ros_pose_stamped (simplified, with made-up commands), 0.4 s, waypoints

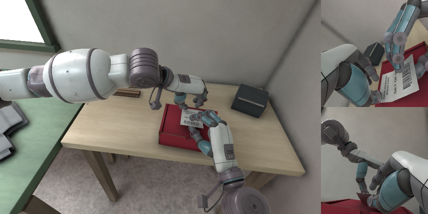R 620 -156 107, 63 68 -37, 51 0 86, 14, tips 21 41 153, 30 74 154, 5 75 154. L 712 -121 101, 32 -11 -94, -52 81 -27, 24, tips 21 -36 153, 30 -80 154, 6 -81 154. Base. Camera 251 -167 522, 67 24 -70, 37 -93 3
right_pose: {position: {x: 0.6203, y: -0.1556, z: 0.1066}, orientation: {x: 0.443, y: 0.700, z: 0.551, w: 0.098}}
right_gripper: {position: 0.0136}
right_thumb: {thumb_x: 0.0213, thumb_y: 0.0405, thumb_z: 0.1535}
right_index: {index_x: 0.0301, index_y: 0.0741, index_z: 0.1545}
right_middle: {middle_x: 0.0054, middle_y: 0.0749, middle_z: 0.1543}
left_pose: {position: {x: 0.7118, y: -0.1214, z: 0.1010}, orientation: {x: -0.292, y: 0.941, z: -0.100, w: 0.140}}
left_gripper: {position: 0.0237}
left_thumb: {thumb_x: 0.0214, thumb_y: -0.0361, thumb_z: 0.1530}
left_index: {index_x: 0.0298, index_y: -0.0799, index_z: 0.1542}
left_middle: {middle_x: 0.0059, middle_y: -0.0805, middle_z: 0.1544}
base: {forward: 0.0000, left: 0.0000, turn_left: 0.000}

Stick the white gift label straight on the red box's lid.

right_pose: {position: {x: 0.6164, y: -0.1584, z: 0.1067}, orientation: {x: 0.443, y: 0.700, z: 0.551, w: 0.098}}
right_gripper: {position: 0.0124}
right_thumb: {thumb_x: 0.0203, thumb_y: 0.0418, thumb_z: 0.1525}
right_index: {index_x: 0.0300, index_y: 0.0743, index_z: 0.1545}
right_middle: {middle_x: 0.0054, middle_y: 0.0750, middle_z: 0.1543}
left_pose: {position: {x: 0.7126, y: -0.1206, z: 0.0969}, orientation: {x: -0.292, y: 0.941, z: -0.100, w: 0.140}}
left_gripper: {position: 0.0296}
left_thumb: {thumb_x: 0.0207, thumb_y: -0.0302, thumb_z: 0.1541}
left_index: {index_x: 0.0297, index_y: -0.0799, index_z: 0.1542}
left_middle: {middle_x: 0.0059, middle_y: -0.0805, middle_z: 0.1540}
base: {forward: 0.0000, left: -0.0001, turn_left: 0.000}
